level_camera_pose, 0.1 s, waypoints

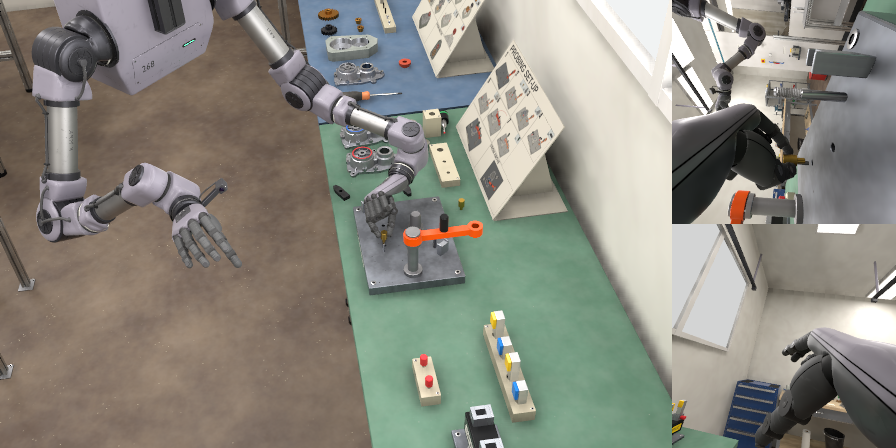R -257 948 1004, 59 44 -67, -7 -80 -59, 96, tips 15 -12 123, 26 105 124, 5 106 125, -16 106 122, -40 102 103. L 27 1268 1403, 8 59 -80, 89 33 33, 3, tips 15 -34 124, 21 -58 125, 5 -45 63, -12 -43 56, -28 -40 51. Base. Camera 1333, -5 66 75, 100 7 0
R436737501559544433493420441096t500500500i500500500m500500500r500500500l500500500 L507817601508559420589533533003t500500500i500500500m500500500r500500500l500500500 B500500500

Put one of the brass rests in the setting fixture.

R436737501559545433493420440096 L507817601507561421588533533000t502491497i499508497
